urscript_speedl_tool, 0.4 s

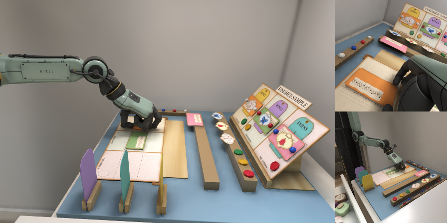R -82 358 721, -1 97 24, 100 2 -3, 30, tips 21 22 131, 22 89 131, 8 54 78, -13 50 69. Camera 378, 1 37 93, 100 -4 0

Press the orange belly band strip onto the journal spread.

speedl(in_tool([0.003, 0.000, -0.009, 0.00, 0.00, 0.00]), a=5)
rq_move(173)
set_thumb([-0.007, -0.013, 0.019])
set_index([-0.004, 0.013, 0.018])
set_middle([0.000, -0.002, 0.005])
set_ring([0.000, -0.001, 0.005])
